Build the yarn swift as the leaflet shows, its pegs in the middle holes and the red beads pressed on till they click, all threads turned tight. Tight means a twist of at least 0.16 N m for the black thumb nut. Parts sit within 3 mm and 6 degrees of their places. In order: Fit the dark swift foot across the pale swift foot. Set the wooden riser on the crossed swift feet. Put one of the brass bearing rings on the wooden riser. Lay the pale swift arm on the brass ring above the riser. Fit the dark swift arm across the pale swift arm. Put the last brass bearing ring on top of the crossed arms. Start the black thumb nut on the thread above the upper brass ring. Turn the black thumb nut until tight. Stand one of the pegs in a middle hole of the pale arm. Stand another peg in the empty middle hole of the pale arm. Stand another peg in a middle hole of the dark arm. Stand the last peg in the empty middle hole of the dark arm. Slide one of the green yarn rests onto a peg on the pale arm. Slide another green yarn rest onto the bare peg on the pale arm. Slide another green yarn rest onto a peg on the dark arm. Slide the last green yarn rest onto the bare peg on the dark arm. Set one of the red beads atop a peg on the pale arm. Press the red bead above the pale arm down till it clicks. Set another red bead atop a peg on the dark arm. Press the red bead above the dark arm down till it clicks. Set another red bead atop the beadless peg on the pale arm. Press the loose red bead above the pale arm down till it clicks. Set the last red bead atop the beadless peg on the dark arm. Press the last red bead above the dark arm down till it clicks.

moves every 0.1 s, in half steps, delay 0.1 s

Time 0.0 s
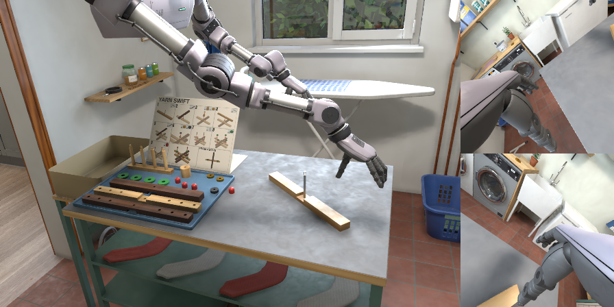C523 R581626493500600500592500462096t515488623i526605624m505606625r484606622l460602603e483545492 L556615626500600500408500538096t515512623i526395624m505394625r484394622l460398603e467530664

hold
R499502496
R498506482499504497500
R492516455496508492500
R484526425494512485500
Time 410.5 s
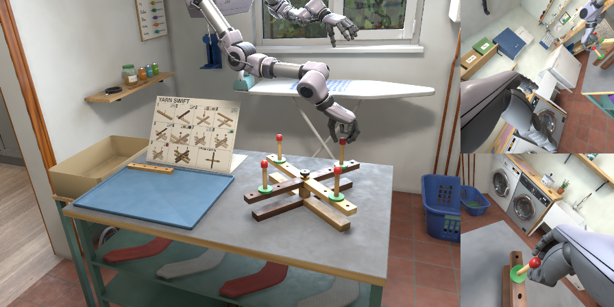C523 R583618548503600502599498487027t515526624i522568625m505568625r488541561l473538555e501553603 L615558685535591477464536586096t515512623i526395624m505394625r484394622l460398603e557523792

R499474504492500493500
R499484502493500496500
hold
hold
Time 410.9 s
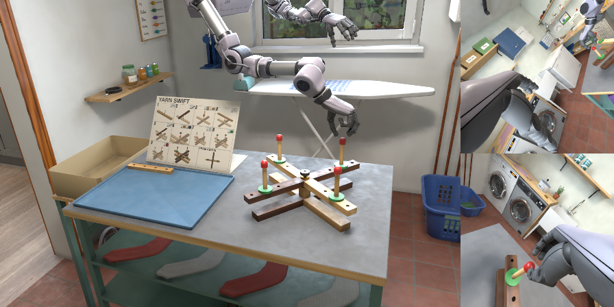C523 R583612548507600496599492487027t515526624i522568625m505568625r489540566l473538559e498556607 L615558685535591477464536586096t515512623i526395624m505394625r484394622l460398603e557523792

Rt500501500i500499500m500499500
Rt500505500i500495500m500496500
Rm500496500
Rt500504500i500495500m500496500
Rt500504500i500495500m500496500
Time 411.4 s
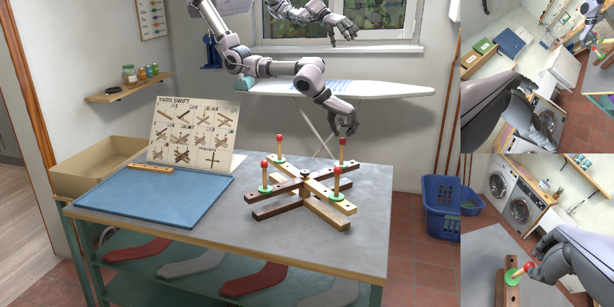C523 R583612548508600496599492488019t515530624i522564625m505564625r489540566l473538559e498556607 L615558685535591477464536586096t515512623i526395624m505394625r484394622l460398603e557523792

Rt500504500i500495500m500496500
Rt500504500i500495500m500495500
Rt500504500i500496500m500495500
Rt500501500i500499500m500499500
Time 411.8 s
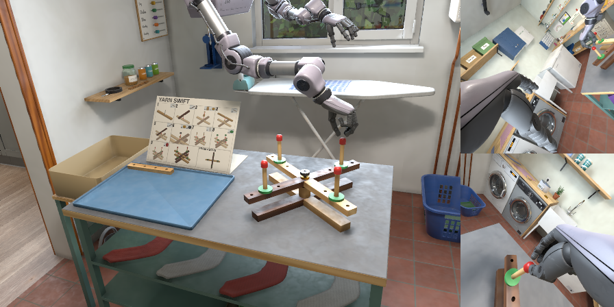C523 R583612548508600496599492487009t515534624i521558625m505559625r489540566l473538559e498556607 L615558685535591477464536586096t515512623i526395624m505394625r484394622l460398603e557523792

Rt501510497i500494498m500496498r500500499l500500499
Rt500501500i500499500m500499500r500500501l500500501
Rt500504499i500498500m500498500r500500501l500500501
R500502500t501511496i500494498m500495498r500500498l500500498
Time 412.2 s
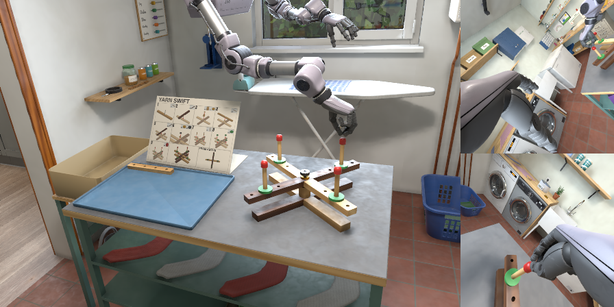C523 R583612548508600496599492487000t516541623i521554625m505555624r489540565l473538559e498556607 L615558685535591477464536586096t515512623i526395624m505394625r484394622l460398603e557523792

R500504500t500498501i500501500m500500501r500499500l500500499
R500504500r500500501l500500501
R500504500r500500501
R500504500m500501500l500500501
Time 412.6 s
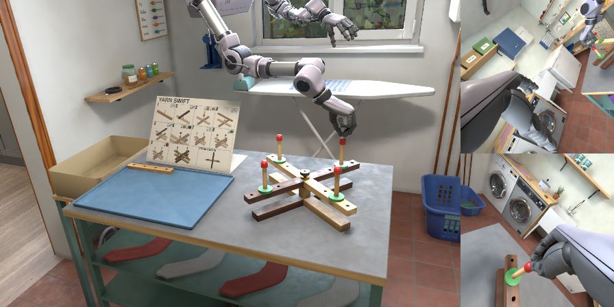C523 R583612548508600496599492487000t515540624i521555625m505555625r489540566l473538559e498556607 L615558685535591477464536586096t515512623i526395624m505394625r484394622l460398603e557523792

R500508500
R500510500
R502514501
R506514502
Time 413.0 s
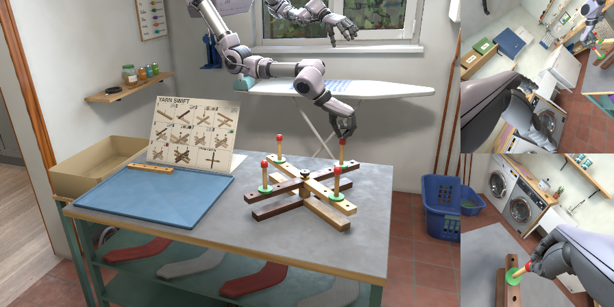C523 R583614548507600496599492487002t515538624i521555625m505555625r489540566l473538560e498556606 L615558685535591477464536586096t515512623i526395624m505394625r484394622l460398603e557523792

R509516505
R508516507
R502516505
R496518505m500501501
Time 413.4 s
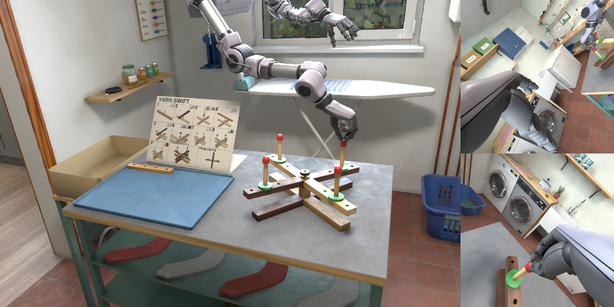C523 R585617549508600496599492488002t515538624i521555625m505555625r489540566l473538560e500555606 L615558685535591477464536586096t515512623i526395624m505394625r484394622l460398603e557523792

R489524507t499500500
R486532510
R483538511
R480544514m500501502
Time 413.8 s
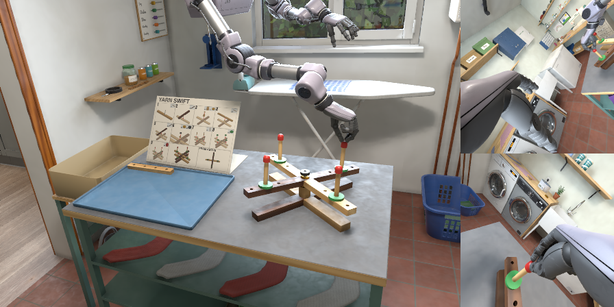C523 R585618549509599495599490487002t515538624i521555625m505555624r489540566l473538560e500555607 L616557685535591477464536586096t515512623i526395624m505394625r484394622l460398603e557523792

R475552517
R473558518
R471558517t500502499i500499499m500501501
Rt501505498i500497499m500498500r500500498l500500498
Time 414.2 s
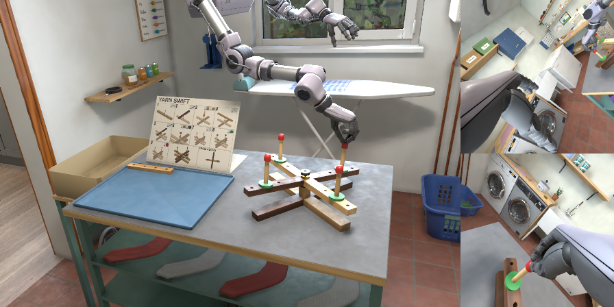C523 R585619549511599494599488487001t515540624i521555625m505557624r489540566l473538560e499556608 L616557685536590476464537586096t515512623i526395624m505394625r484394622l460398603e557523792

Rr500500497
Rl500500498
R473552516r500501499
hold
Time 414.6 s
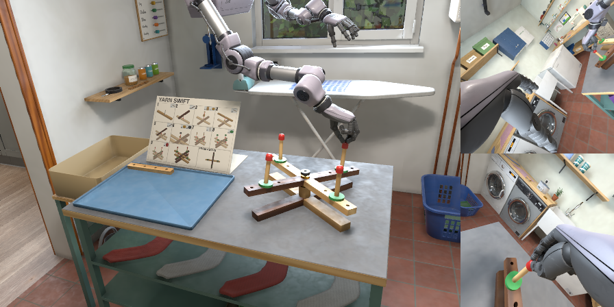C523 R585619549511599494598488488001t515542622i521557625m505559623r489541563l473538557e499556608 L616557685535590476464537586096t515512623i526395624m505394625r484394622l460398603e557523792

R473550516
R478540514
R482526509
R488514504
R494502500
R494492498
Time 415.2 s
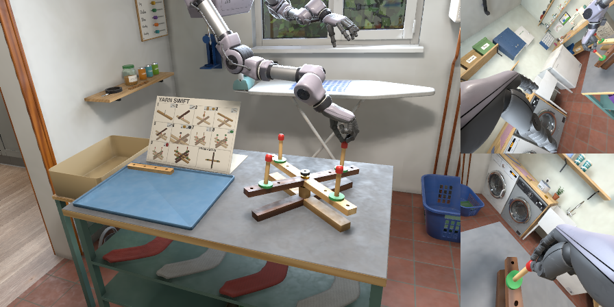C523 R585619549510599495599490488001t515541623i521556625m505558623r489541563l473538557e499556607 L616558685535591477464536586096t515512623i526395624m505394625r484394622l460398603e557523792

R493484496
R491476495
R494472494502500501500t500503499
R497480497502500505500t500504499i500498499m500499500r500500499l500501499
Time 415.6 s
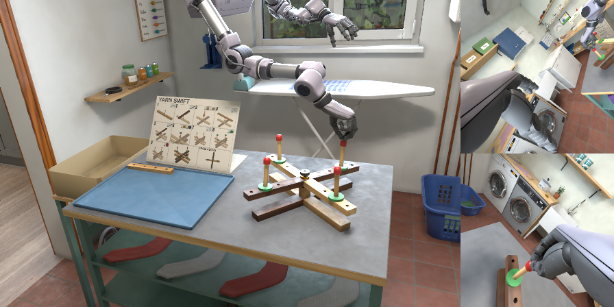C523 R583615548508600496599492487000t516543622i521554625m505555624r489541563l473538557e499556607 L615558685535591477464536586096t515512623i526395624m505394625r484394622l460398603e557523792

R499490496506500508500t500505499i500497499m500499500r500500498l500501498
R503494497505500510500t501506499m500498500
R501496496505502510500t501506498i500496499m500498499r500500498l500500498
R502496501t500494502i500501501m500501502r500499505l500499504
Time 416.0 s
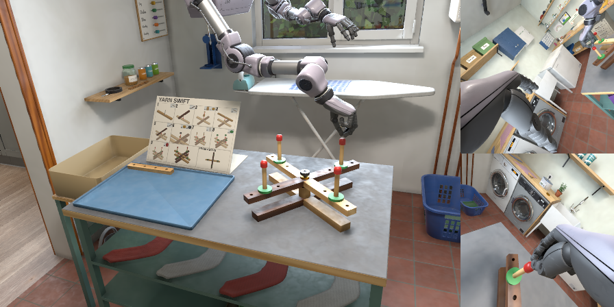C523 R583612548503600499599497487000t515544623i521554625m505554624r489541561l473539556e500554605 L615558685535591477464536586096t515512623i526395624m505394625r484394622l460398603e557523792

Rr500499505
Ri500501500
hold
hold
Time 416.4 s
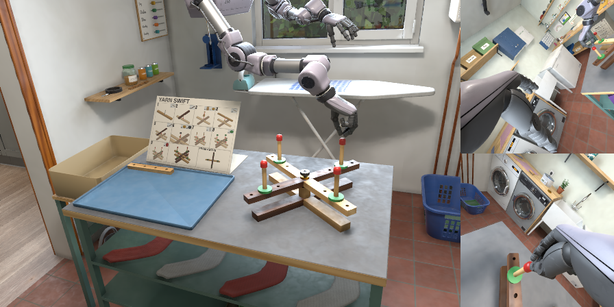C523 R583612548500600500599500486001t515539624i521555626m505555626r489540566l473538559e502553604 L615558685535591477464536586096t515512623i526395624m505394625r484394622l460398603e557523792

R500500500 L500500500
hold
hold
hold
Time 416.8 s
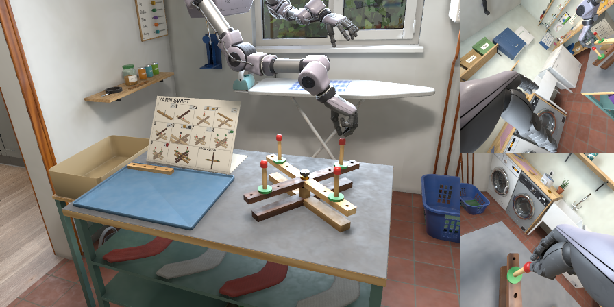C523 R583612548500600500599500486002t515539624i521556625m505555626r489540566l473538560e502553604 L615558685535591477464536586096t515512623i526395624m505394625r484394622l460398603e557523792

R500502500
hold
R500502500500498500500
hold
hold
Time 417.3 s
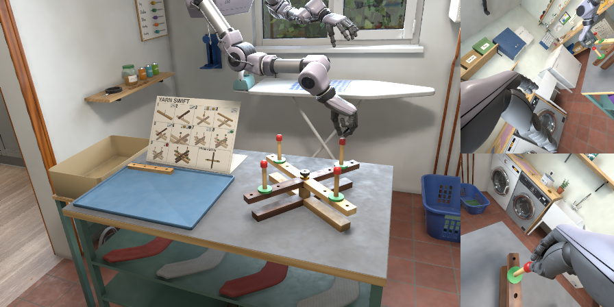C523 R583612548500600500599500487002t515539624i521556625m505555626r489540566l473538560e502553604 L615558685535591477464536586096t515512623i526395624m505394625r484394622l460398603e557523792

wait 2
Rt500497500i500503500m500503500
Rt500493500i501506500m500507500
Rt500490500i501509500m500509500
Rt500489500i501510500m500510500
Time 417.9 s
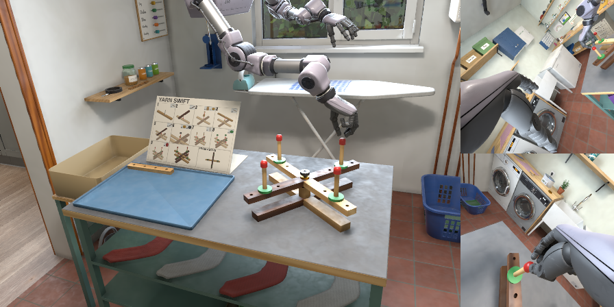C523 R583612548500600500599500487011t515534625i522560625m505560626r489540566l473538560e502553604 L615558685535591477464536586096t515512623i526395624m505394625r484394622l460398603e557523792

Rt500492500i501508500m500508500
Rt500495500
hold
hold
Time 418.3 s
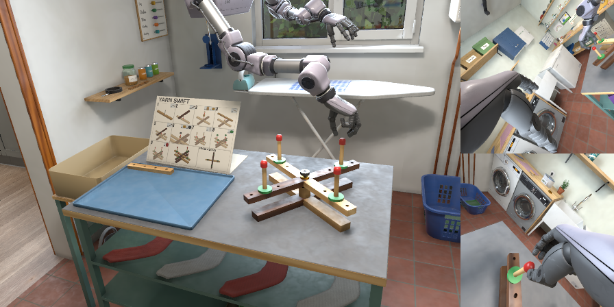C523 R583612548500600500599500487030t515524625i522569625m505570626r489540566l473538560e502553604 L615558685535591477464536586096t515512623i526395624m505394625r484394622l460398603e557523792

R500506500
R498518499
R496526499
R498528499
R500522500
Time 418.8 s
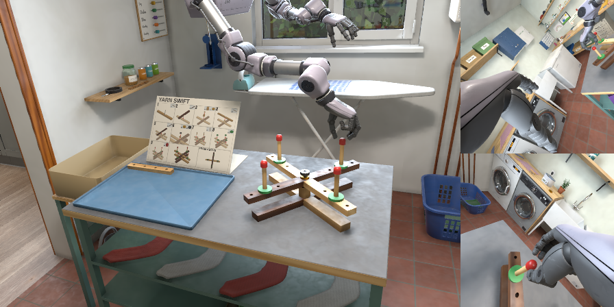C523 R583615548500600500599500487031t515524625i522570625m505570626r489540566l473538560e502553604 L615558685535591477464536586096t515512623i526395624m505394625r484394622l460398603e557523792

hold
hold
hold
Rt500505500i500497500m500496500
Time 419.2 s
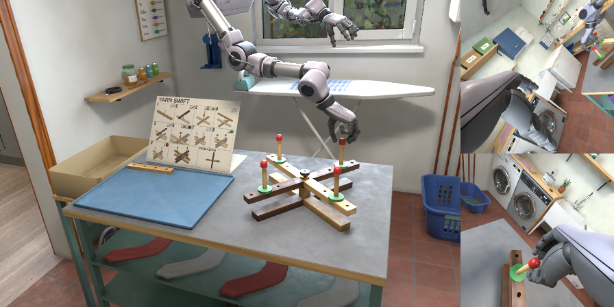C523 R583618548500600500599500487031t515524625i522570625m505570626r489540566l473538560e502553603 L615558685535591477464536586096t515512623i526395624m505394625r484394622l460398603e557523792

Rt500506500i499494500m500494500
Rt500506500i500496500m500494500
Rt500505500i500495500m500494500
Rt500504500i500495500
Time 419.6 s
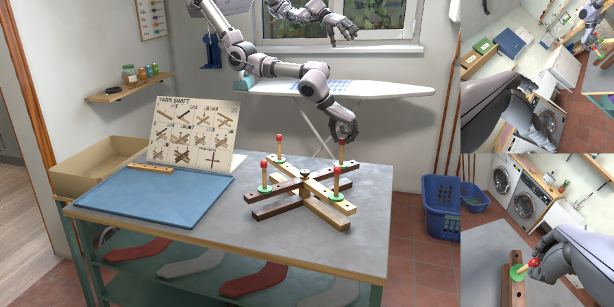C523 R583618548500600500599500487020t515529625i522565625m505564626r489540566l473538560e502553603 L615558685535591477464536586096t515512623i526395624m505394625r484394622l460398603e557523792

Rt500502499i500499500m500498499
Rt501507498i500499499m500497498r500500499l500500499
Rt501512496i500497498m500495497r500500497l500500497
R500496500t501512496i500496498m500494497
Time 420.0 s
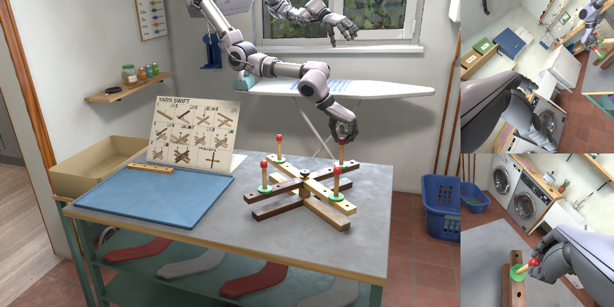C523 R583618548500600500599500487016t515532624i522563625m505562625r489540565l473538559e502553604 L615558685535591477464536586096t515512623i526395624m505394625r484394622l460398603e557523792

R500490500t501512497i500495499m500493498r500500497l500500497
R501488503499500504500m500492497r500500497
R505492504496500505500t500511497l500500498
R508494507494500506500t500512496i500495498r500500497l500500498
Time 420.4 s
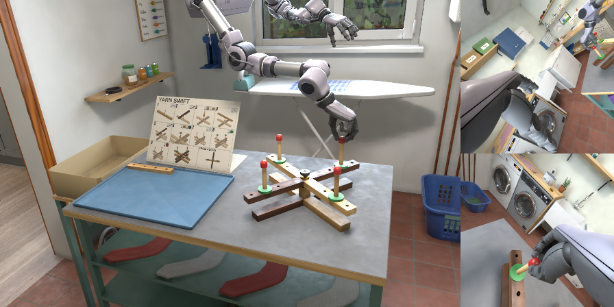C523 R583616548499600499599501487014t516533624i522562625m505562625r489540561l473538555e502553604 L615558685535591477464536586096t515512623i526395624m505394625r484394622l460398603e557523792

R508498507494500506500l500501498
R506500506494500504500r500501497l500501498
Rl500501498
hold
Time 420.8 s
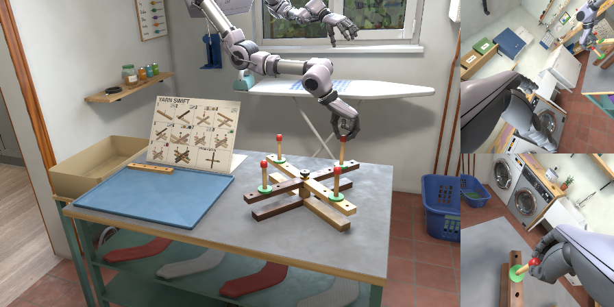C523 R584616549495600495599504487014t515533624i522561624m505562625r488541558l473539553e504552606 L615558685535591477464536586096t515512623i526395624m505394625r484394622l460398603e557523792

Rr500501499l500501499
hold
hold
Rt501513496i500496499r500501499l500501499
hold
R498500499
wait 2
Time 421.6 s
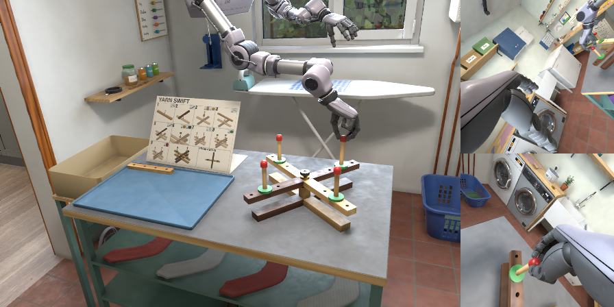C523 R584616549495600495599504487014t515533624i522562624m505562625r488543556l472540551e504552606 L615558685535591477464536586096t515512623i526395624m505394625r484394622l460398603e557523792

hold
R496500499503500499500
R493500496506500496500
R491502495506500494500
R491504495506500494500
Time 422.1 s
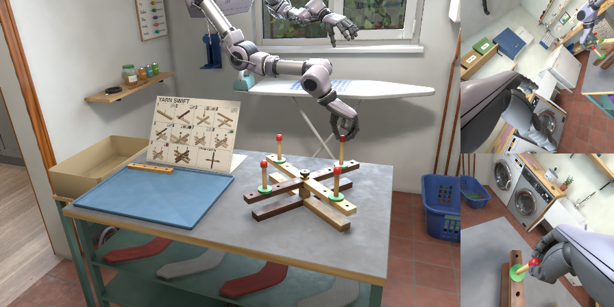C523 R583616549496600496599503487014t515533624i522562624m505562625r488543556l472540551e503553606 L615558685535591477464536586096t515512623i526395624m505394625r484394622l460398603e557523792

R495510496
R499512497503500499500
R500510500
hold
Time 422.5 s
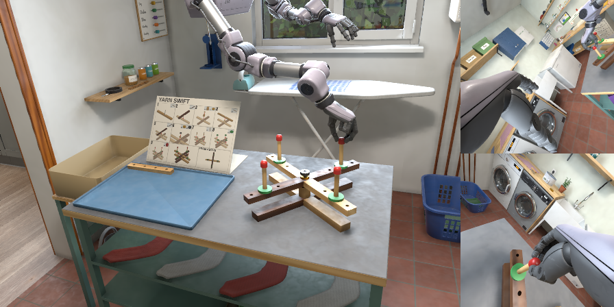C523 R582618548500600500599500487014t515533624i522562624m505562625r488543556l472540551e502553604 L615558685535591477464536586096t515512623i526395624m505394625r484394622l460398603e557523792

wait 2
Rt501506498i500498499m500496498
Rt499500500i500499500m500499500
Rt500499500i500501500m500501500
hold
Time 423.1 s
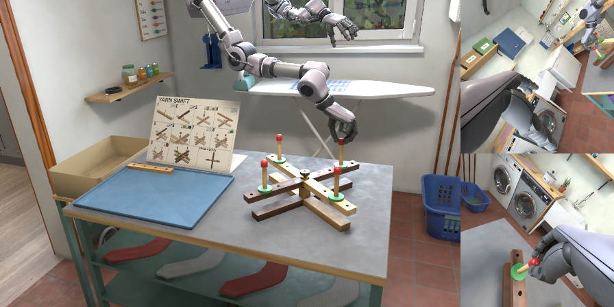C523 R582618548500600500599500487015t515532624i522562624m505562625r488543556l472540551e502553604 L615558685535591477464536586096t515512623i526395624m505394625r484394622l460398603e557523792

Rt500500499i500502500m500501500
Rt500499500i500502500m500501500
Rt500495500i500505500m500506500
Rt500493500i501507500m500507499r500498505l500499504
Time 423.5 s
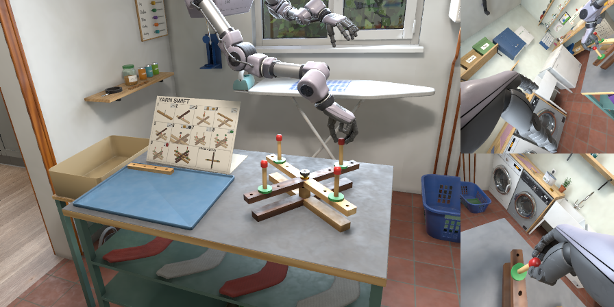C523 R582618548500600500599500487019t515530624i522564624m505564626r488543556l472540551e502553604 L615558685535591477464536586096t515512623i526395624m505394625r484394622l460398603e557523792

Ri500505501m500505500r500499505
Ri500502501m500501500r500500506l500499504
Rr500499505l500499504
Rr500499504l500499504
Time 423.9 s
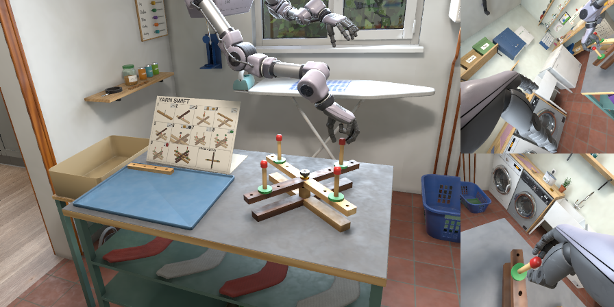C523 R582618548500600500599500487031t515524624i523570625m505570625r488541561l473539555e502553604 L615558685535591477464536586096t515512623i526395624m505394625r484394622l460398603e557523792

Rr500499503l500499503
Rl500499502
hold
Rt500496501i500504500m500504500
Rt500493501i501508500m500508500
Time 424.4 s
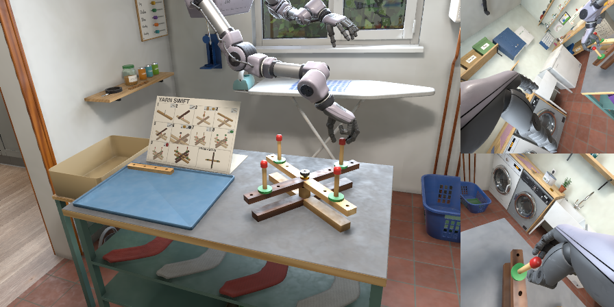C523 R582618548500600500599500487032t515523624i523570625m505570625r489540566l473538559e502553604 L615558685535591477464536586096t515512623i526395624m505394625r484394622l460398603e557523792

Rt500493500m500508500
hold
hold
hold
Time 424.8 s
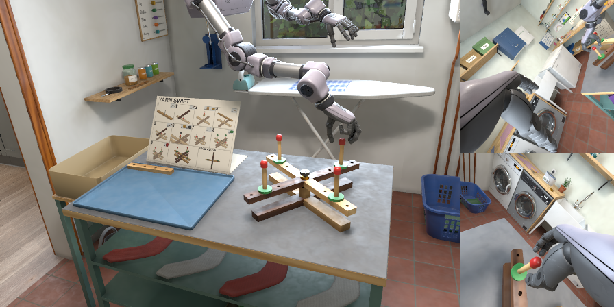C523 R582618548500600500599500487047t515516624i523578625m505579625r489540566l473537559e502553604 L615558685535591477464536586096t515512623i526395624m505394625r484394622l460398603e557523792

R500492500
R500478500
R500462500
R499448502
R499450502
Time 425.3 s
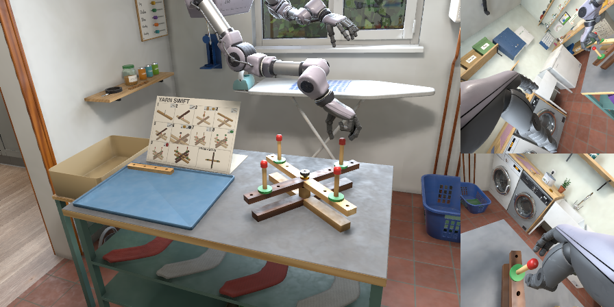C523 R582615548500600500599500487048t515516624i523578625m505579625r489540566l473537559e501554604 L615558685535591477464536586096t515512623i526395624m505394625r484394622l460398603e557523792

R502456501
R500472500500500500500
hold
R500498500
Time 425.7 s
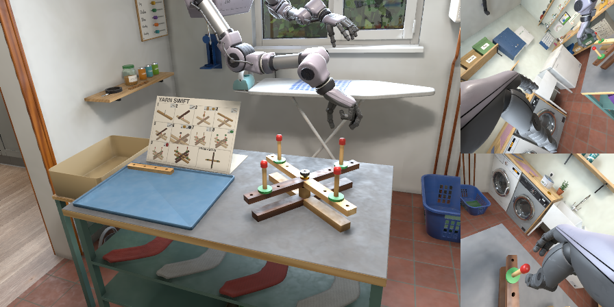C523 R582605548500600500599500487048t515516624i523578625m505579625r489540566l473537559e501554605 L615558685535591477464536586096t515512623i526395624m505394625r484394622l460398603e557523792

hold
hold
hold
hold
B504496500
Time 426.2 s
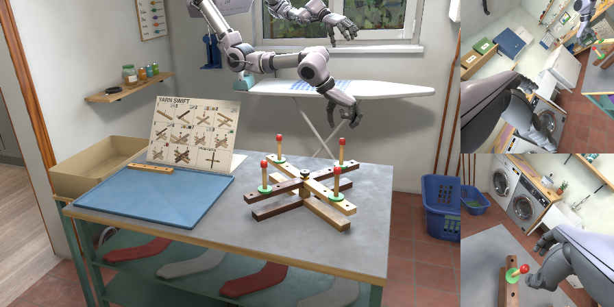C523 R582604548500600500599500487048t515516624i523578625m505579625r489540566l473537559e501554605 L615558685535591477464536586096t515512623i526395624m505394625r484394622l460398603e557523792

B512489501
B522481502
B531474502
B539468503
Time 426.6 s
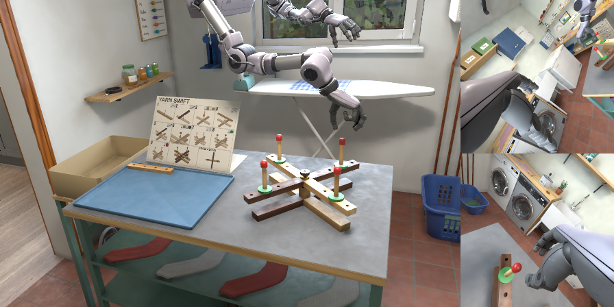C523 R584605541500600500599500488048t515516624i523578625m505579625r489540566l473537559e502554600 L617558678535591477463536586096t515512623i526395624m505394625r484394622l460398603e558523787

B544463503
B548459504
B551456504
B552456504
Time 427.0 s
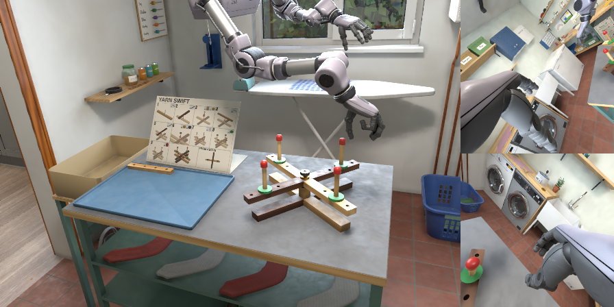C523 R591605518500600500599500489048t515516624i523578625m505579625r489540566l473537559e508554577 L623558655536591477462536585096t515512623i526395624m505394625r484394622l460398603e563523765

B551456504
R499502502 B549457504
B545461503
B540466503
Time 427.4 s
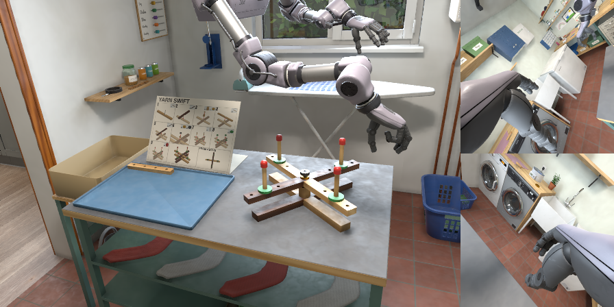C523 R599604492500600500599500490048t515516624i523578625m505579625r489540566l473537559e516554550 L629558630536591477462536585096t515512623i526395624m505394625r484394622l460398603e568523738

B532473502
B524479502
B515487501
B507494501
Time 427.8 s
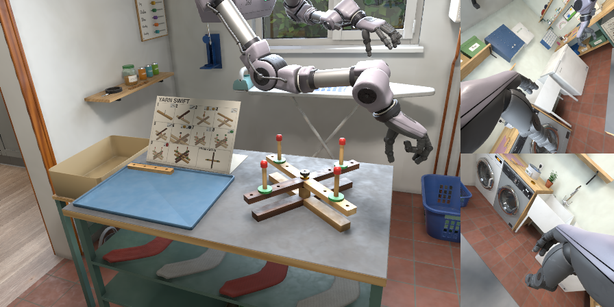C523 R604604476500600500600500490048t515516624i523578625m505579625r489540566l473537559e521554532 L633558614536591478461536585096t515512623i526395624m505394625r484394622l460398603e572523721

hold
hold
hold
hold
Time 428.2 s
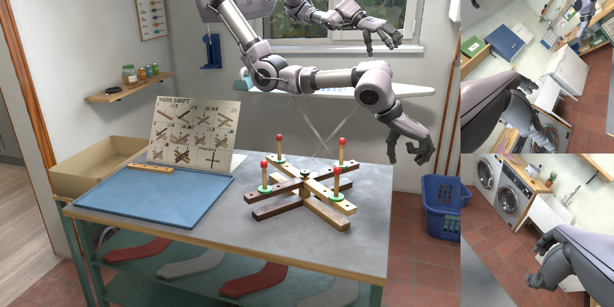C523 R605605476500600500600500490048t515516624i523578625m505579625r489540566l473537559e522554530 L634558614536591478461536585096t515512623i526395624m505394625r484394622l460398603e572523719

R482516504500492500500
R461534508500482500500
R439552513500472500500
R427562515500466500500
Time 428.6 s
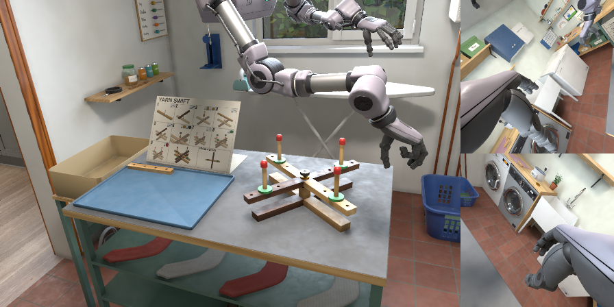C523 R600609477500600500600500499048t515516624i523578625m505579625r489540566l473537559e519556530 L634558614536591478461536585096t515512623i526395624m505394625r484394622l460398603e572523719

R418572518500462500500
R417570520500462500500
R419568519502462501500
R422566518502464501500
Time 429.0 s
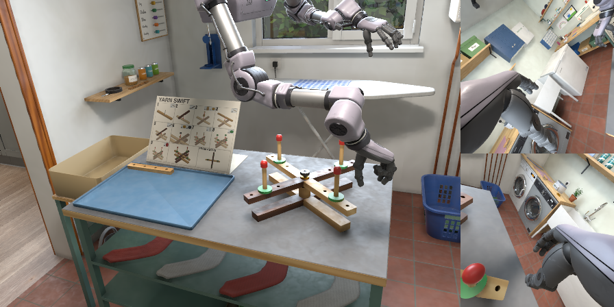C523 R585621480500600499598500522048t515516624i523578625m505579625r489540566l473537559e506561528 L634558613536591478461536585096t515512623i526395624m505394625r484394622l460398603e572523719

R437554512500470500500
R454542512500478500500
R475522506500488500500
hold
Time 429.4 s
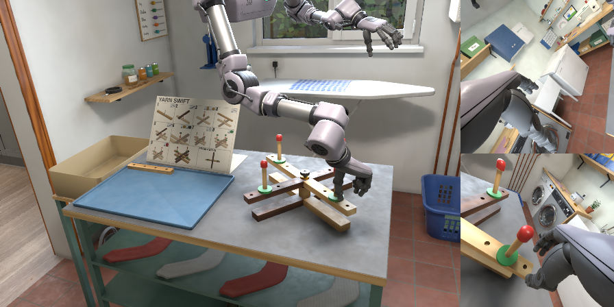C523 R571634483500600500590500544048t515516624i523578625m505579625r489540566l473537559e499562526 L634558613536591478461536585096t515512623i526395624m505394625r484394622l460398603e572523719

hold
R503500499502500501500
hold
R500500500
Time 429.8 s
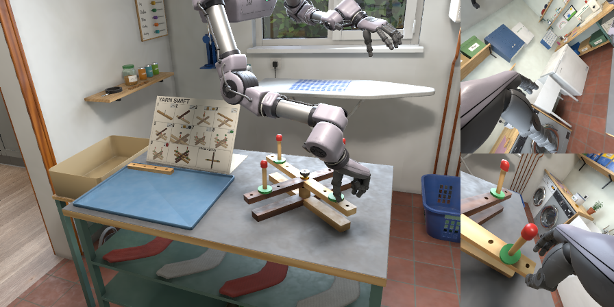C523 R571634483500600500590500545048t515516624i523578625m505579625r489540566l473537559e498562526 L634558614536591478461536585096t515512623i526395624m505394625r484394622l460398603e572523719

hold
hold
hold
R500514500
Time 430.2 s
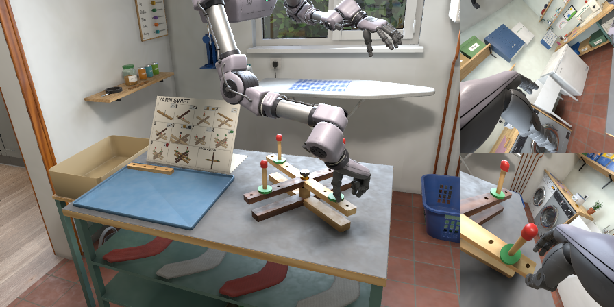C523 R571634483500600500590500545048t515516624i523578625m505579625r489540566l473537559e498562526 L634558613536591478461536585096t515512623i526395624m505394625r484394622l460398603e572523719

R500530500
R500534500
R500532500498500499500
R500530500
